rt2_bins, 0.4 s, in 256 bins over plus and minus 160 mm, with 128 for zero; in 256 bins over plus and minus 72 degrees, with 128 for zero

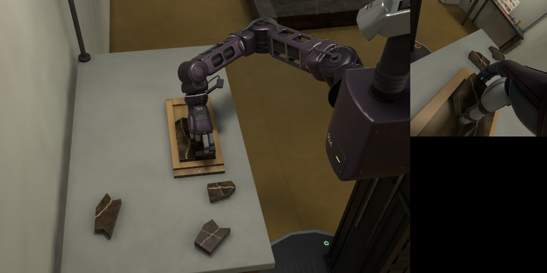R 406 -201 61, 0 0 -100, -11 99 0, 68, tips 12 -3 105, 20 78 105, 5 77 105, -9 36 47, -18 35 43. Base. Camera 516 670 1034, -9 -67 -74, -99 12 0

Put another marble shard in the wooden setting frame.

0 129 128 126 128 127 128 85 128 128 128 128 128 128 128 128 128 128 128 128 128 128 128 128 128 128
